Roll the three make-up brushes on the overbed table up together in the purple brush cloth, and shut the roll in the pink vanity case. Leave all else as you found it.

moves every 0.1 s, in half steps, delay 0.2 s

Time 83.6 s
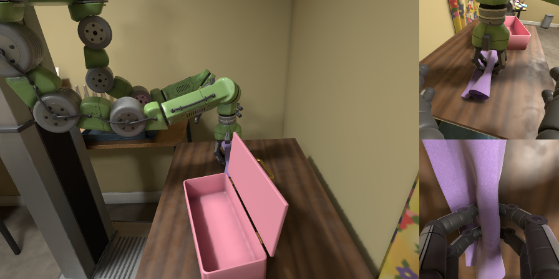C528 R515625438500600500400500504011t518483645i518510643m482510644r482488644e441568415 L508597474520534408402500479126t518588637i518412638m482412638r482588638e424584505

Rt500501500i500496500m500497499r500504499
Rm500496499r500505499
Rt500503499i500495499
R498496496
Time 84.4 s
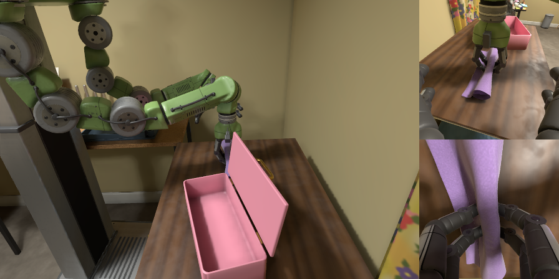C528 R514624438500600500400500504010t518483645i518510645m482511645r482488645e441568415 L508597474520534408402499479126t518588637i518412638m482412638r482588638e424584505

R450444490499494497500t500506498i500491497m500492497r500508497
R435434485499492497500t500507498i500490496m500491496r500510497
R425426482499490497500t500508497i500488495m500489495r500511496
R422422476502488497500t500509497i500487494m500488495r500512495
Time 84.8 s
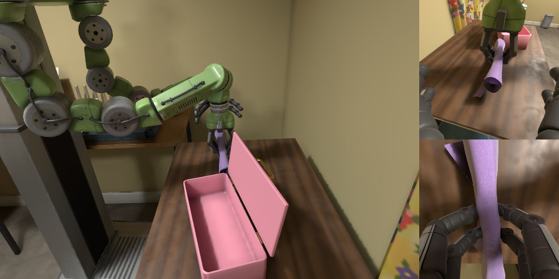C528 R509614437502600500400502502008t518484645i518508645m482508645r482491644e436567413 L508597474519534408402499479126t518588637i518412638m482412638r482588638e423584505

R423422470501486498500t500510496i500485493m500486494r500513494e432458475 Le502502501
R436432447499486497500t500511496i500484493m500485493r500515493
R458446421499486497500t500511496e456478468
R481468401499486497500m500485493e477498468
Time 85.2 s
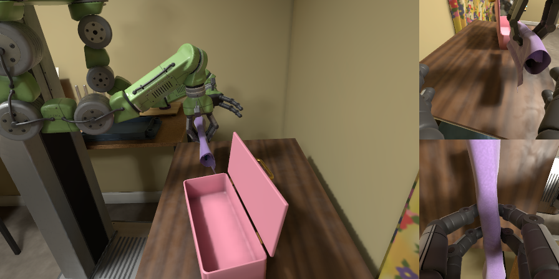C528 R492596431506600501401506492006t518485645i518508645m482508645r482492645e421562409 L508597474519534408402500479126t518588637i518412638m482412638r482588638e424585505

R505484392499488497500t500511496i500484492e493502468
R516498387499490497500i500483492m500484493r500516493e505502468
R516502387499490497500t500509496m500484492e511504469
R514502388498492499500
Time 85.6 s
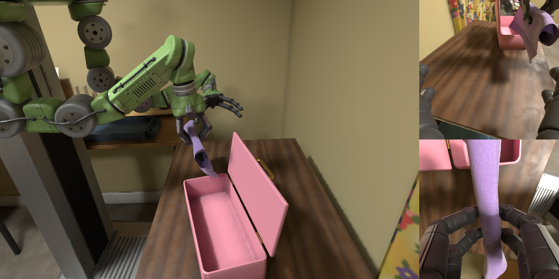C528 R489590410509600502402509483001t518488644i518505644m482508645r482492644e414560402 L508597474520534408402500479126t518588637i518412638m482412638r482588638e424585505

R512502387497496501500m500483492
R510502386498500503500
R508504387498502503500
R506504393496500502500
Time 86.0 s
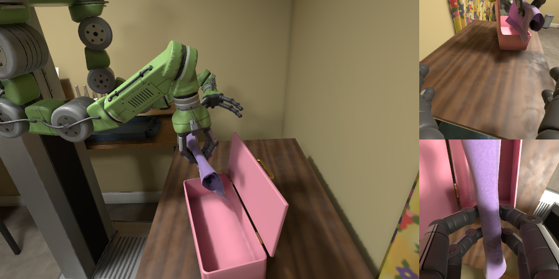C528 R493591386509600503403509478001t518488644i518505644m482508645r482492645e417560395 L508597474520534408402500479126t518588637i518412638m482412638r482588638e424586505

R506504402496500502500
R505502420498500503500
R503500442
R500498468
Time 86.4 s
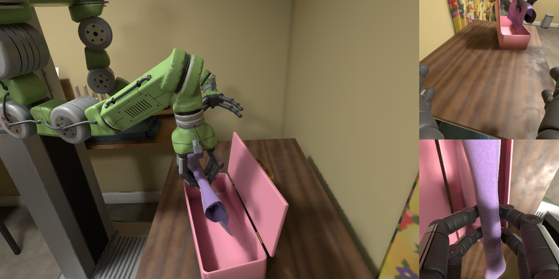C528 R495592364506600502403506479001t518488644i518505644m482508645r482492645e422557387 L508597474520534408402500479126t518588637i518412638m482412638r482588638e424586505

R498498487
hold
hold
hold
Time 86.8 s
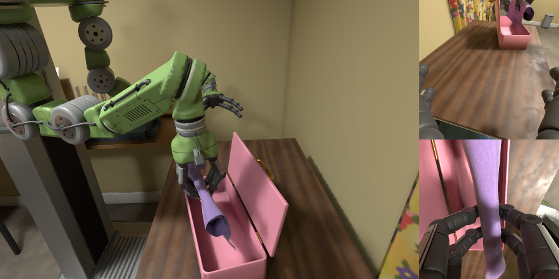C528 R495592358505600502403505478001t518488644i518505644m482508645r482492645e425556384 L508597474520534408402500479126t518588637i518412638m482412638r482588638e424586505

hold
hold
R498500503
hold
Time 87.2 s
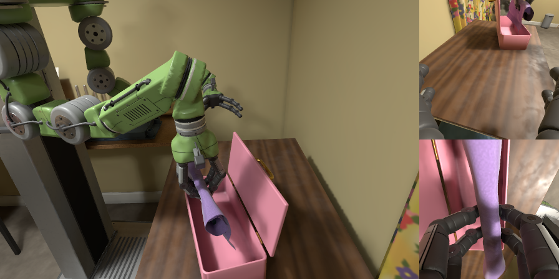C528 R495592358505600502403505478001t518488644i518505644m482508645r482492645e425556384 L508597474520534408402500479126t518588637i518412638m482412638r482588638e424586505

hold
hold
hold
hold
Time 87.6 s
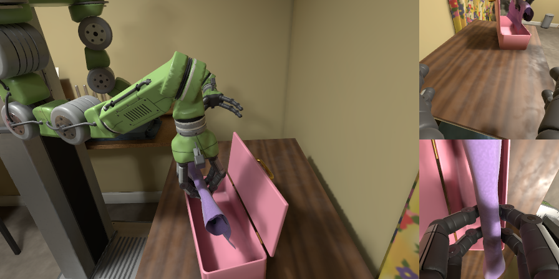C528 R495592358505600501403505478001t518488644i518505644m482508645r482492645e425556384 L508597474520534408402500479126t518588637i518412638m482412638r482588638e424586505

hold
hold
hold
hold
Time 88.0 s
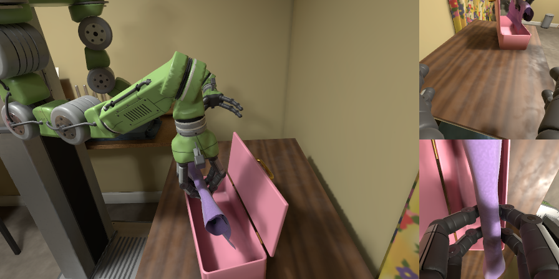C528 R495592358505600502402505478001t518488644i518505644m482508645r482492645e425556384 L508597474520534408402500479126t518588637i518412638m482412638r482588638e424586505

hold
hold
hold
hold
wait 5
